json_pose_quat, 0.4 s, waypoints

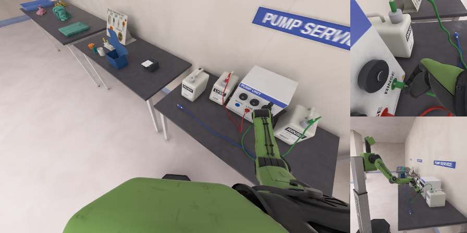R 556 -513 92, 68 -7 -73, -54 -72 -43, 0, tips 17 35 124, 16 57 125, 6 44 74, -10 40 66. Base. Head 4 58. Camera 119 4 777, 53 4 -85, 7 -100 0
{"arm": {"position": [0.556, -0.513, 0.092], "rotation": [0.105, -0.858, 0.359, -0.353], "gripper": 0.000, "thumb": [0.017, 0.035, 0.124], "index": [0.016, 0.057, 0.125], "middle": [0.006, 0.044, 0.074], "ring": [-0.010, 0.040, 0.066]}, "base": [0.000, 0.000, 0.000], "head": [0.071, 1.010]}

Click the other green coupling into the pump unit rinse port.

{"arm": {"position": [0.560, -0.516, 0.093], "rotation": [0.106, -0.858, 0.359, -0.352], "thumb": [0.016, 0.038, 0.123], "index": [0.017, 0.056, 0.125]}}
